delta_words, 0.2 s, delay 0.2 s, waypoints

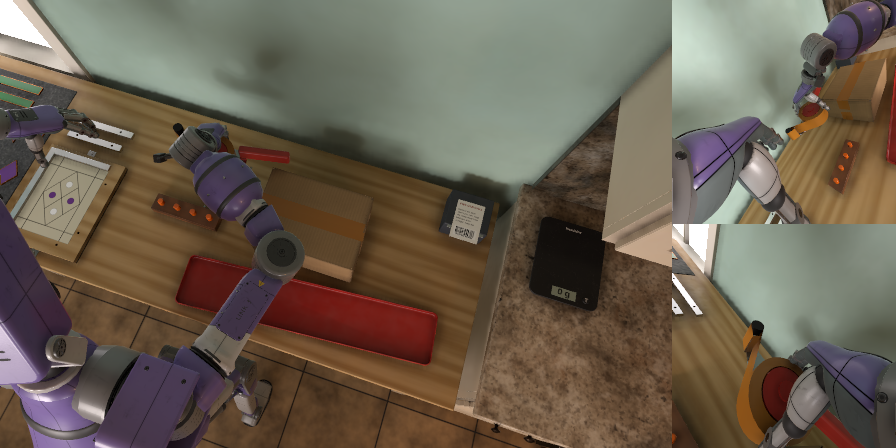R -304 1008 551, 2 100 -5, -3 5 100, 96, tips 15 -15 122, 22 108 123, 5 103 126, -12 98 123. L -572 850 483, 0 100 0, -77 0 -64, 96, tips 15 12 123, 21 -106 124, 4 -106 125, -12 -107 122. Base. Camera 1219, 1 94 34, 100 -1 0

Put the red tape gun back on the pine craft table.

R left 1 up 2 tipaway 0 close 7t498538502i498464505m501476499r501496500 L left 1 up 1 near 1t500499501i500500500m500500500r500500500 B499556500
